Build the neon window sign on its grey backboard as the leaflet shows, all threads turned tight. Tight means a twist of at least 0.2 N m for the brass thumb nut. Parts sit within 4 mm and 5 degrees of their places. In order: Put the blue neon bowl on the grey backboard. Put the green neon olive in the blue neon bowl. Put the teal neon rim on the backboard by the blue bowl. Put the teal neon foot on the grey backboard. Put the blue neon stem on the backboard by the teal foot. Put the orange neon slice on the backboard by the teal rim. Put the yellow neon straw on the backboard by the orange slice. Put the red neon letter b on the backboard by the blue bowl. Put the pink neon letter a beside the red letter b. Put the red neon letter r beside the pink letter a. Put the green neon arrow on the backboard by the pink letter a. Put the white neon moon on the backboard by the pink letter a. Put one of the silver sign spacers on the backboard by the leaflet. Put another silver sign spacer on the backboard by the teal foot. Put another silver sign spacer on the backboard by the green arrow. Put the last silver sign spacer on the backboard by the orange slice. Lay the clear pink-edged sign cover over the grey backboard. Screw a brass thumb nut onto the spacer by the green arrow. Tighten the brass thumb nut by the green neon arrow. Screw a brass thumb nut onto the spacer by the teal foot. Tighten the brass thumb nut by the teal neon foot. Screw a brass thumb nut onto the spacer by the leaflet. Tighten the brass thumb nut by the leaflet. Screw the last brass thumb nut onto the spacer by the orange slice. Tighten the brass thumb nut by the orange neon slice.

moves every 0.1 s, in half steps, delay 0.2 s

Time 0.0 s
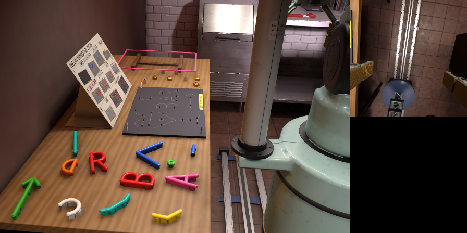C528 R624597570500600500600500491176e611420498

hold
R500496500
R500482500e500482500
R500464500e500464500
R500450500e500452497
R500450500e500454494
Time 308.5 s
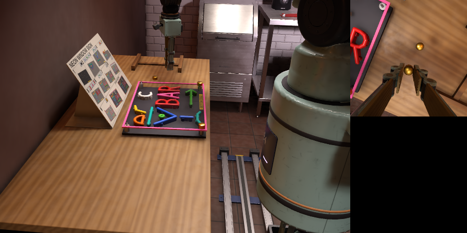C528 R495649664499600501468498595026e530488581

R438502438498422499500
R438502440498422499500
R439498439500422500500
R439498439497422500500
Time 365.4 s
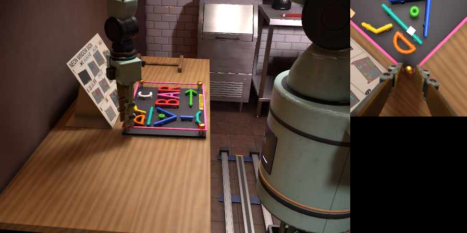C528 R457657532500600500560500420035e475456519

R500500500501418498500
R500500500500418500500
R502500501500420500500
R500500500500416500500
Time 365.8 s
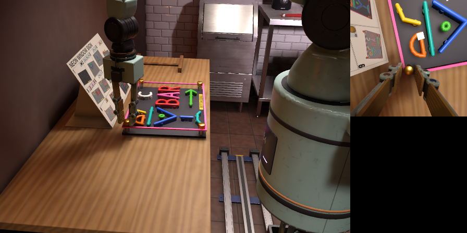C528 R457657532500600501595500469035e475456519

R498500499500416500500
R500500500498420499500
R502500501500420500500
R500500500500418500500
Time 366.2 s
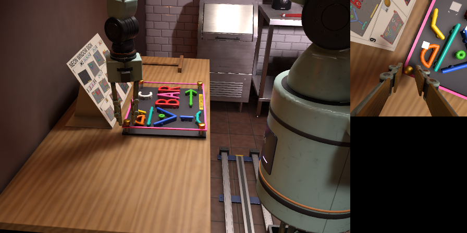C528 R457657532500600501596500529035e475456519

R500500500500418500500
R499500502501420498500
R500500500501420498500
R500500500500420500500
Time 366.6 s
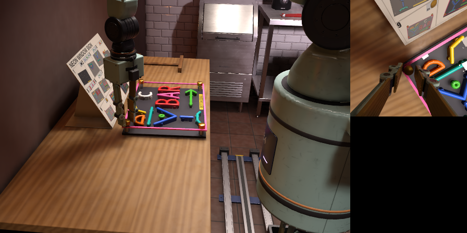C528 R457657532500600500562500578035e475456519

R500500500500418500500
R500500500500416500500
R500500500500418500500
R500500500500418500500
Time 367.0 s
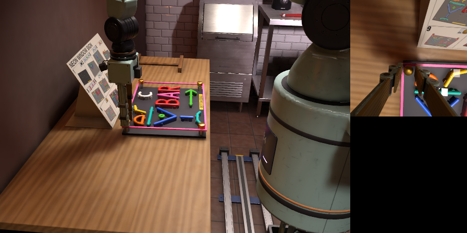C528 R457657532500600500507500600035e475456519

R500500500500418500500
R500500500500418500500
R500500500500420500500
R500500500500420500500
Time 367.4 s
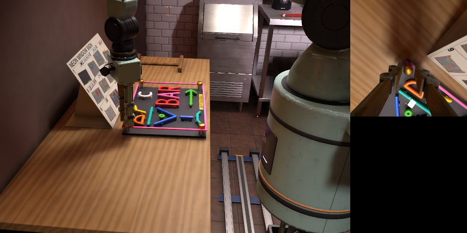C528 R457657532500600500448500585035e475456519

R500500500501418498500
R500500500501418498500
R500500500500418500500
R500500500500420500500
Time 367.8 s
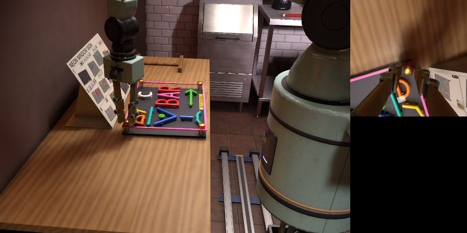C528 R457657532500600500408500540035e475456519

R500500500500418500500
R500500500500418500500
R500500500500418500500
R500500500500430500500
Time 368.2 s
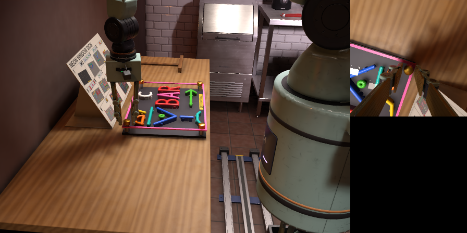C528 R457657532500600501402500481035e475456519

R500500500500460500500
hold
hold
R500500500500502500478
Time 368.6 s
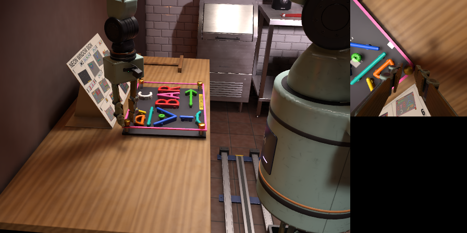C528 R457657532500600500423500436035e475456519

hold
hold
hold
hold
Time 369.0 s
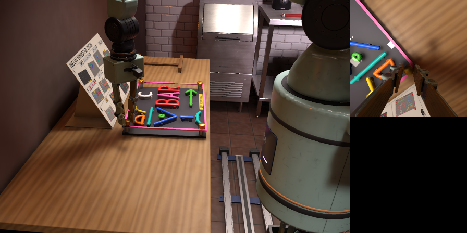C528 R457657532500600500422500437026e475456519

hold
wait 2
R500500500500534500500
R500500500500568500500
R500500500500582500500
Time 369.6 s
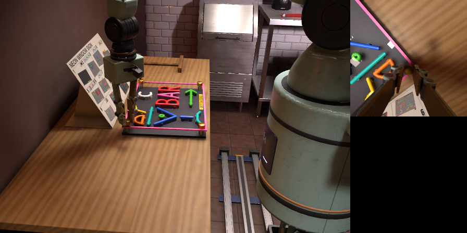C528 R457657532500600500422500437025e475456519

R500500500500580500500
R500500500500580500500
R500500500500582500500
R500500500500582500500
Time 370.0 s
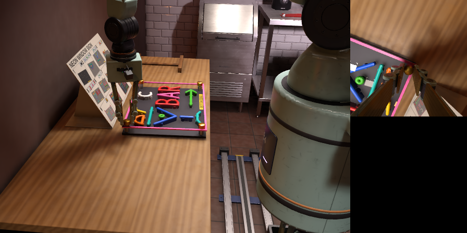C528 R457657532500600501401500487025e475456519

R500500500500582500500
R500500500500582500500
R500500500499582502500
R500500500500582500500
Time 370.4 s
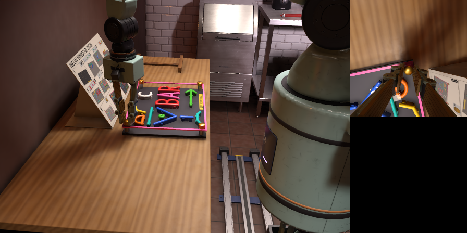C528 R457657532500600501415500553025e475456519

R499500502501582498500
R500500500500582500500
R498500499500582503500
R500500500502582501500
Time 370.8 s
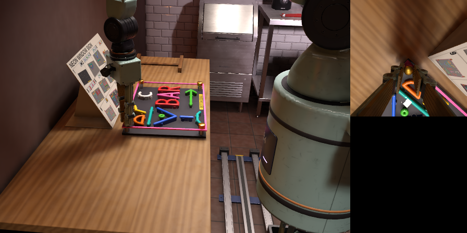C528 R457657532501600501454500589025e475456519

R499500502501584498500
R499500502499582502500
R499500502500582503500
R499500502500582500500
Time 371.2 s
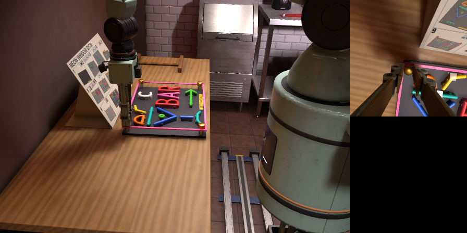C528 R457657532501600501513499599025e475456519

R499500502500584500500
R499500502500584500500
R499500502502582501500
R499500502500582500500
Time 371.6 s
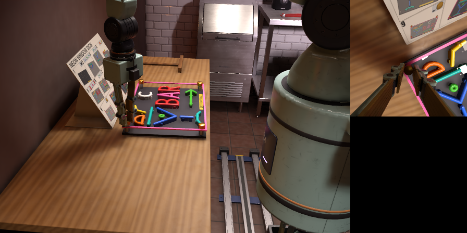C528 R457657532500600500573500568025e475456519

R499500502502582501500
R499500502500582500500
R499500502500582500500
R499500502500582500500
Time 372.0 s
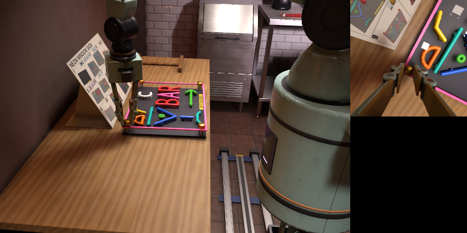C528 R457657532500600500598500522025e475456519

R499498502502582501500
R499498502502582501500
R500498500500584503500
R500498503503588500500
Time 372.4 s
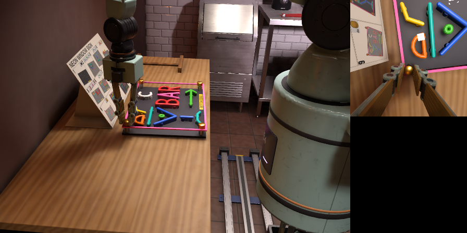C528 R457657532500600500590500456025e475456519

R499498502500586500500
R500498500499586502500
R500498500502584501500
R502498501500582500500
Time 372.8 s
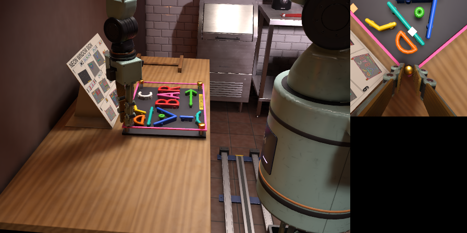C528 R457657532500600500547500412025e475456519

R500498500500584500500
R500498500502584501500
R500498500500572500510
R500498500500544500500
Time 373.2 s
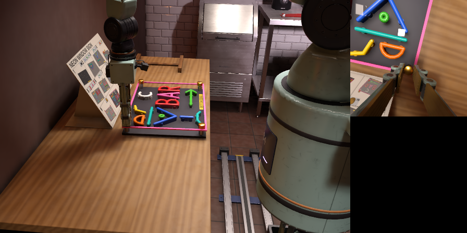C528 R457657532500600500495500400025e475456519

hold
R500500500
hold
hold
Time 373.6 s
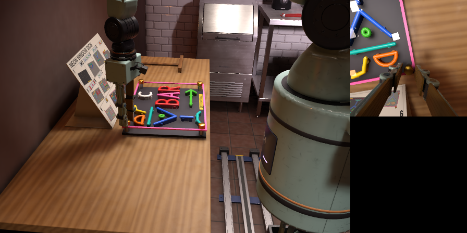C528 R457657532500600500462500408035e475456519

hold
R500500500500466500500
R500500500500432500500
R500500500500420500500
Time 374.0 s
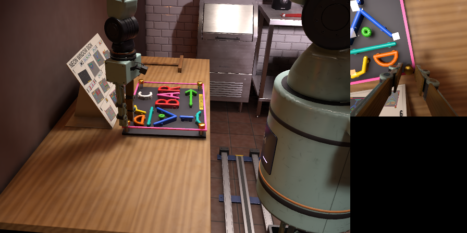C528 R457657532500600500465500406035e475456519

R500500500500420500500
R500500500500418500500
R500500500501418498500
R500500500501418498500
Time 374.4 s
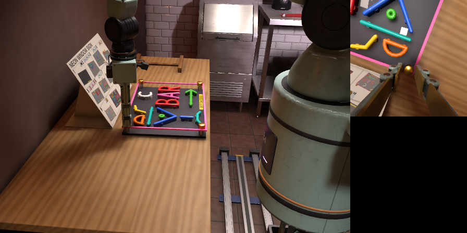C528 R457657532500600500524500403035e475456519

R500500500500418500500
R500500500498420499500
R500500500498418499500
R500500500500418500500
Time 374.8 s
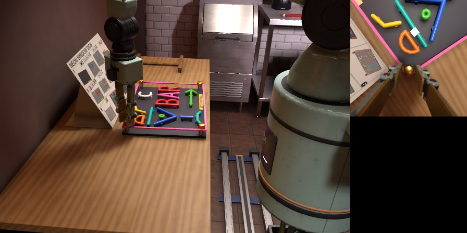C528 R457657532500600500580500439035e475456519

R502500501500418500500
R500500500500418500500
R498500499500420500500
R500500500500420500500
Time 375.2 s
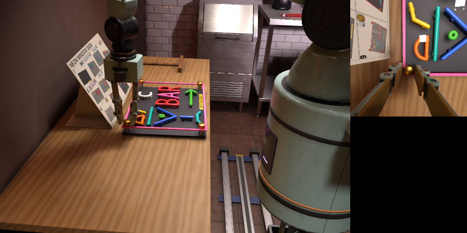C528 R457657532500600500599500489035e475456519

R500500500500418500500
R500500500500418500500
R500500500500418500500
R500500500500420500500
